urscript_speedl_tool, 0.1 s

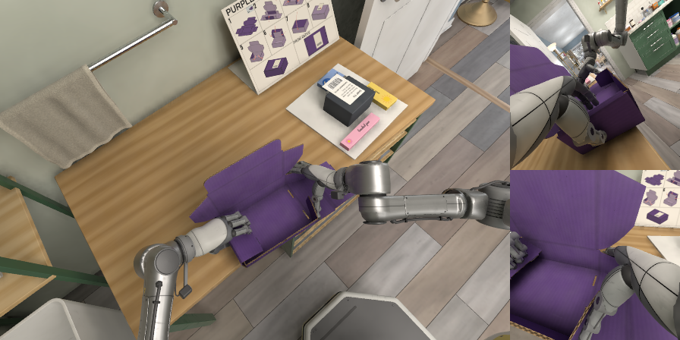R 58 795 301, -45 84 -31, -50 6 86, 104, tips 7 -26 125, 25 129 122, 7 125 127, -11 136 114. L -119 776 184, 33 92 22, -77 40 -50, 54, tips 13 -15 134, 24 -85 135, 6 -85 135, -11 -82 131. Base. Camera 1627, -8 89 44, 100 9 0

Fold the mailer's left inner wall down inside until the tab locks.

speedl(in_tool([0.000, 0.000, 0.000, 0.00, 0.00, 0.00]), a=5) # right
rq_move(0) # right
set_thumb([0.000, 0.000, 0.000]) # right
set_index([0.000, 0.000, 0.000]) # right
set_middle([0.000, 0.000, 0.000]) # right
set_ring([0.000, 0.000, 0.000]) # right
speedl(in_tool([-0.001, 0.008, 0.008, -0.40, 0.01, 0.00]), a=5) # left
rq_move(169) # left
set_thumb([-0.003, -0.010, -0.002]) # left
set_index([0.000, 0.021, 0.005]) # left
set_middle([0.000, 0.011, 0.000]) # left
set_ring([0.000, 0.013, 0.000]) # left
set_base([0.000, 0.000, 0.00])
